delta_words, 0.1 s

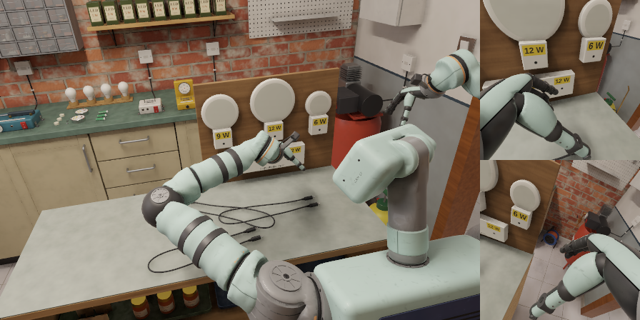R 421 398 898, -38 93 0, 0 0 100, 81, tips 13 -10 103, 18 89 104, 3 90 105. L 140 518 890, 69 70 18, 25 0 -97, 61, tips 13 11 103, 13 -89 104, 5 -37 63. Base. Camera 677, -3 50 87, 100 6 0

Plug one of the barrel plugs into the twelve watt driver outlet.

R right 0 L down 17 close 4t500496501i500504501m500500500
